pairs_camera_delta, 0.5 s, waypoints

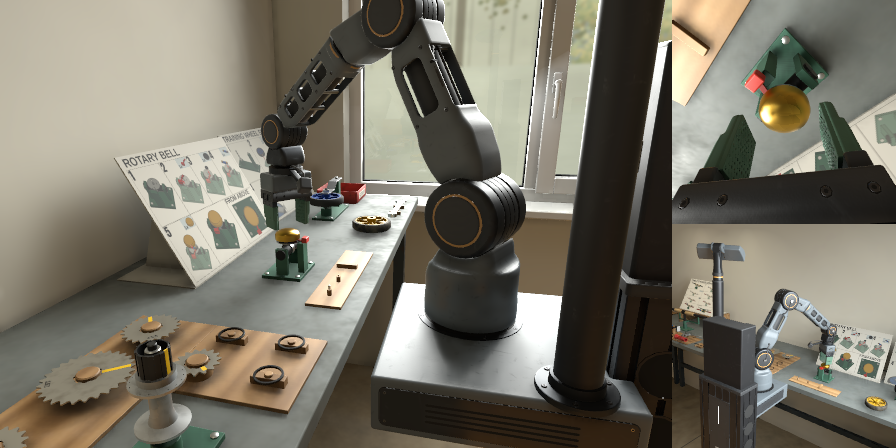R -104 -9 973, 1 96 29, -79 18 -58, 63. Base. Camera 1206, -2 -96 -28

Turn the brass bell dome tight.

position x=+29 y=-38 z=-40 rotation rx=-0.1 ry=+0.0 rz=-0.1 | base forward=+0 left=+0 turn_left=+0.0
